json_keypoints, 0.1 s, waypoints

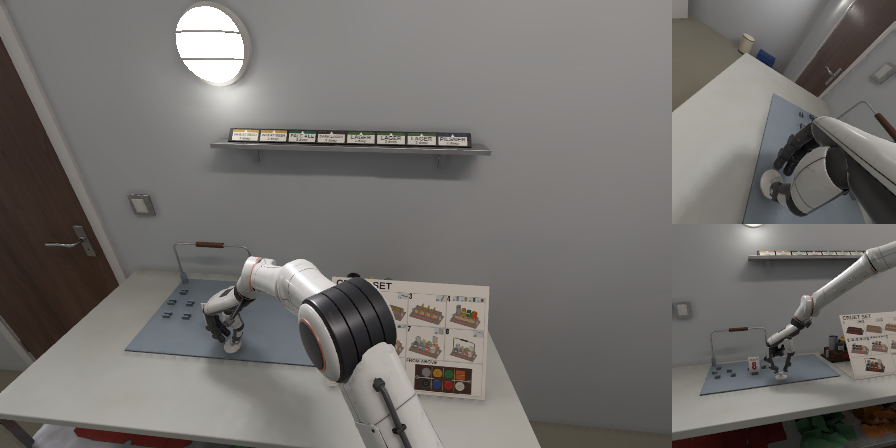R 594 534 63, 0 -1 -100, 29 96 -1, 20, tips 22 46 177, 34 87 178, 9 87 178, -14 57 94, -30 55 85. Base. Camera 32 166 784, 87 7 -49, 8 -100 0
{"arm": {"points": [594.7, 534.5, 182.8, 588.5, 514.3, 63.0, 600.0, 552.8, 62.7], "thumb": [21.7, 45.6, 176.6], "index": [33.7, 86.8, 178.1], "middle": [8.7, 87.4, 177.9], "ring": [-14.3, 57.2, 93.7], "little": [-30.3, 55.1, 84.7]}, "base": [0.0, 0.0, 0.000]}

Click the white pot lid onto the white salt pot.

{"arm": {"points": [595.1, 534.0, 172.9, 589.0, 513.8, 53.0, 600.8, 552.9, 52.8], "thumb": [21.8, 45.8, 176.7], "index": [33.7, 87.2, 177.8], "middle": [9.4, 87.2, 177.9], "ring": [-14.4, 57.1, 93.5], "little": [-29.7, 55.6, 84.3]}, "base": [0.0, 0.2, 0.000]}
